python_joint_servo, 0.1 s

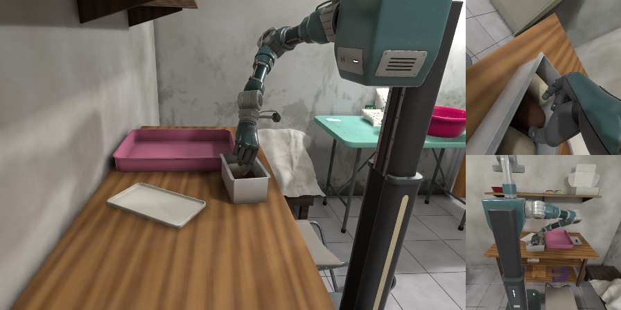R joints 62 68 -110 122 65 -20 -44, 337 -126 78, 28 3 -96, -8 100 0, 35, tips 15 12 124, 15 80 125, 6 44 74, -10 41 65, -21 38 59. Torso joints 821. Base. Camera 474 762 476, -11 -92 -37, -99 10 3
arm.servo_j([1.075, 1.178, -1.924, 2.126, 1.128, -0.347, -0.762])
arm.gripper.move(0.035)
arm.move_thumb(0.015, 0.012, 0.124)
arm.move_index(0.015, 0.080, 0.125)
arm.move_middle(0.006, 0.044, 0.074)
arm.move_ring(-0.010, 0.041, 0.065)
arm.move_little(-0.021, 0.038, 0.059)
torso.move(0.821)
base.move(0.000, 0.000, 0.000)

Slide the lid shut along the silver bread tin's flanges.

arm.servo_j([1.137, 1.246, -1.912, 2.196, 1.195, -0.397, -0.781])
arm.move_thumb(0.015, 0.013, 0.124)
arm.move_ring(-0.010, 0.040, 0.066)
